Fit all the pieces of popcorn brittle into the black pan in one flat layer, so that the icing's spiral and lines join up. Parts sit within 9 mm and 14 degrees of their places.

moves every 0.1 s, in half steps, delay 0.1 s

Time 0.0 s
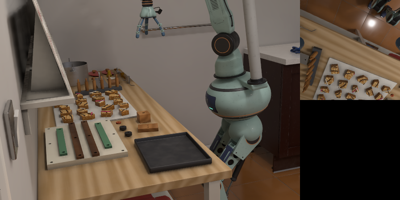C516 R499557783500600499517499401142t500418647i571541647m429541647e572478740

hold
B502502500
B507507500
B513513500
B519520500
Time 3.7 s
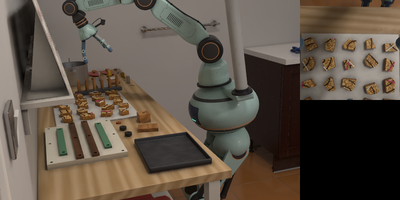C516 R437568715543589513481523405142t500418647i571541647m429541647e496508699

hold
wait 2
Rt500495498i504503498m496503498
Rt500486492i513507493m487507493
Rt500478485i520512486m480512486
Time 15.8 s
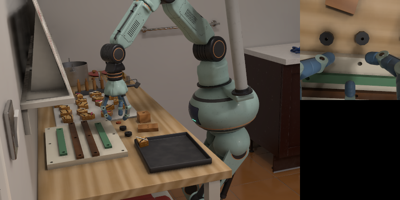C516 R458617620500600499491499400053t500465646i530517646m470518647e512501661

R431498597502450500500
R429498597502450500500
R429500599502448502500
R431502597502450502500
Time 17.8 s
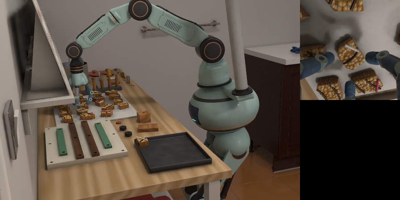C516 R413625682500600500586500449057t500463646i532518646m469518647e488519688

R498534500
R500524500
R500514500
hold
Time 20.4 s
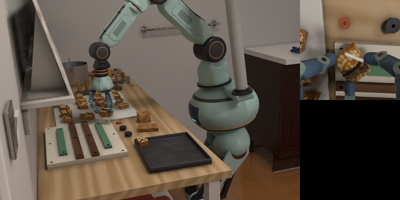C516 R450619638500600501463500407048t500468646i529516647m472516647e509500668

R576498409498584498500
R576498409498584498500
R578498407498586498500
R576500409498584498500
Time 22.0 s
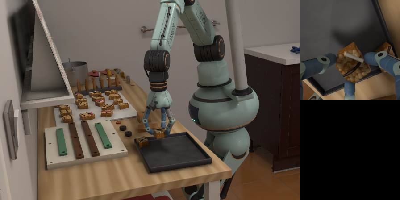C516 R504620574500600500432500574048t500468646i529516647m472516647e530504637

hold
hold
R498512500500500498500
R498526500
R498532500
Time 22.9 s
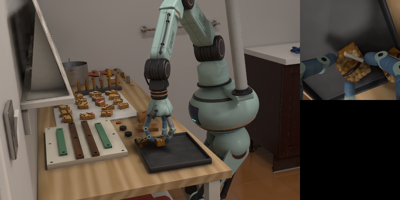C516 R503629574501600500432501574048t500468646i529516647m472516647e528509634

R500514500
hold
hold
hold
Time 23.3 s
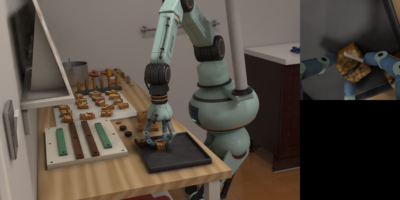C516 R503631574501600500432501574048t500468646i529516646m472515647e528510633

Rt500501500i498499500m501499500
Rt500499500i499500500m500499500
Rt500498500i502501500m498501500
Rt500496500i504502500m496502500
hold
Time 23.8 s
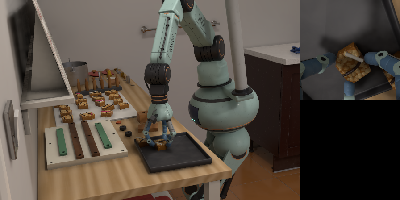C516 R503631574501600500432501574052t500466646i530517647m471516647e528510633

Rt500497500i502501500m497502500
hold
hold
R500496500m500501500
R500486500
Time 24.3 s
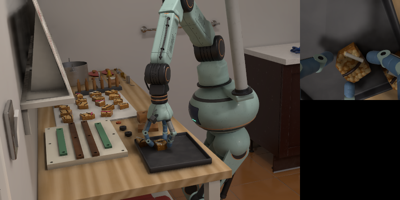C516 R503631574501600500432501574058t500463646i532518647m468518647e528510634

R498474504
R497462510
R489458529500502500500
R479464559502506500500
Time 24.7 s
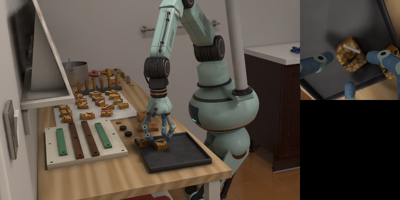C516 R502623578501600499433501574058t500463646i532518647m468518647e529505638

R470474588502508500500
R464480607500508500500
R461484613500508500500
R461488615502508500500
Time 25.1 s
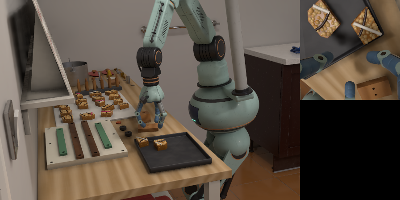C516 R495618600501600499437501578058t500463646i532518647m468518647e527495652

R461490617502508500500
R461492615502508500500
R459494617502508500500
R459496619502508500500
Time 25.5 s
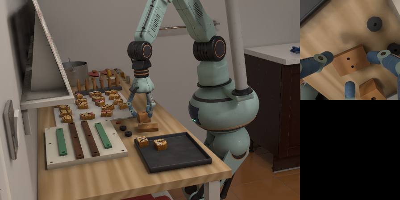C516 R486617625501600499442501582058t500463646i532518647m468518647e526489666

R459496617502510500500
R459498617502510502500
R459500617502508502500
R459500619504508500500
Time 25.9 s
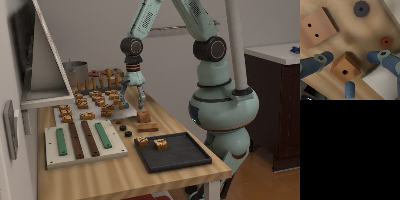C516 R477616651501600499448501585058t500463646i532518647m468518647e525487678

R459500617504508500500
R459502617502508502500
R459504617502508502500
R459504619502508500500
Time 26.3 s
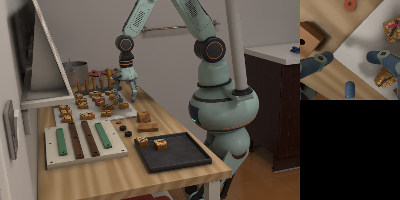C516 R469617677501600499454501589058t500463646i532518647m468518647e522487687

R457506620502508500500
R459508617502510502500
R462510609504508502500
R465510599504506500500
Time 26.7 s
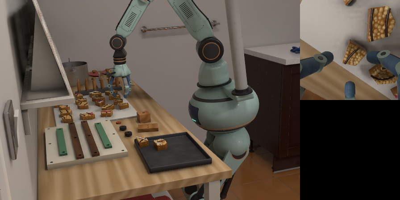C516 R460618703501600499459501591058t500463646i532518647m468518647e516490696

R469512584502506500500
R475512565502506502500
R483510548502504502500
R489506529
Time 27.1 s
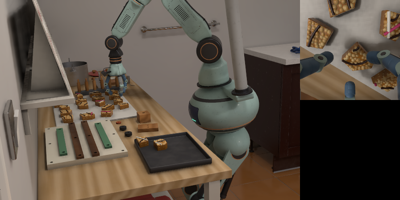C516 R455620718501600500463500593058t500463646i532518647m468518647e511494703

R494504517
hold
hold
hold
R500518498t500499500i500501500
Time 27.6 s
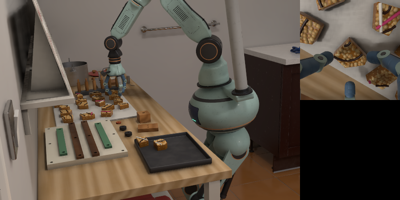C516 R454621720500600500463500593058t500463646i532518647m468518647e510494704

R502536496498502500500
R502542498
R500536500500500500500
R500524500
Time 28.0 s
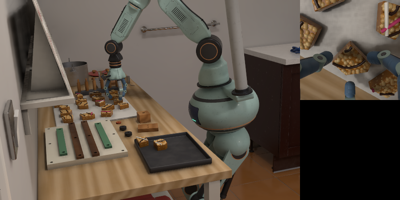C516 R454628720501600499464501593058t500462646i532519647m468518647e506498705

R500512500
hold
hold
hold
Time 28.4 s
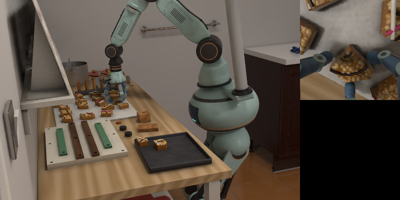C516 R454630720500600500464500593058t500462646i532519647m468518647e505499705

Rt500505500i496497500m505497500
hold
Ri496497500
Rt500505500i496498500m503498500
R500494500t500503500i496498499m504498499
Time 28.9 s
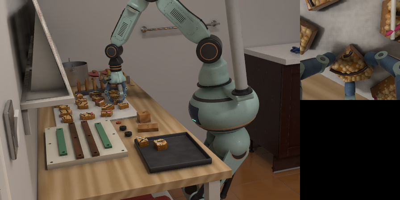C516 R454630720500600500464500593049t500467647i529516647m472516647e505499705

R500486500t500502499
R500474500
R502464496500498500500
R507464475500486500500
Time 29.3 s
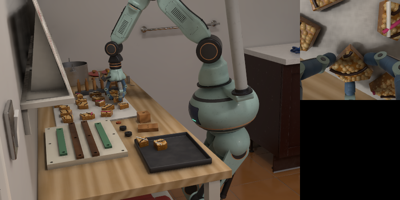C516 R454625719500600500463500593048t500467646i528516647m472516647e508496704

R516468450500472500500
R522476427500458500500
R528482408500448500500
R534486393500438500500
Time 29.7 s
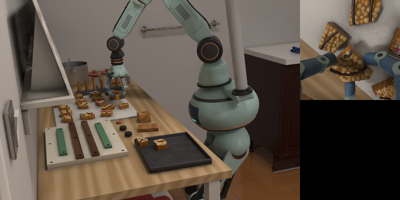C516 R459620704500600500437500578048t500467646i528516647m472516647e515491697

R539488383498432498500
R540490379498430498500
R538492379498430498500
R538492377498430500500
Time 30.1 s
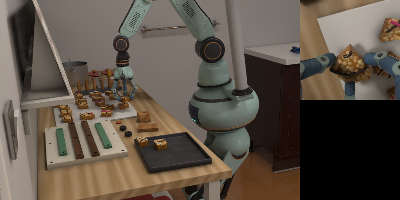C516 R468617678500600500407500536048t500467646i528516647m472516647e521487687

R540494375498428500500
R538496377498430498500
R540498377498430498500
R540498377498430498500
